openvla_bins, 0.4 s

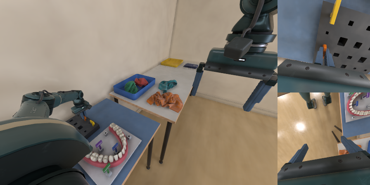R 219 14 278, 0 85 52, -82 -30 49, 110. L -424 188 785, -7 83 55, -53 44 -72, 7. Base. Camera 650, 0 -85 -52

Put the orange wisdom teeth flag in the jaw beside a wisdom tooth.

128 128 128 128 128 128 255 128 115 120 128 128 128 14 128 128 128
